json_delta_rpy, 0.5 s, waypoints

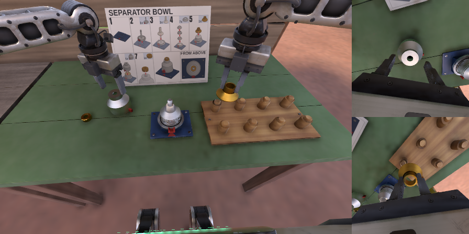R 443 -183 153, 0 -1 -100, -50 -87 1, 32. L 512 204 104, 0 0 -100, -40 -92 0, 76. Base. Head -3 52. Camera 115 -3 424, 62 -3 -78, -4 -100 0

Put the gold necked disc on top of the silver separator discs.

{"right": {"position": {"x": -27.4, "y": 185.1, "z": 19.2}, "rotation": {"roll": 0.4, "pitch": 0.0, "yaw": 0.1}, "grip": 0.21}, "left": {"position": {"x": 0.0, "y": 0.0, "z": -0.1}}, "base": {"forward": -0.2, "left": 0.1, "turn_left": 0.0}, "head": {"pan": 0.1, "tilt": -0.1}}
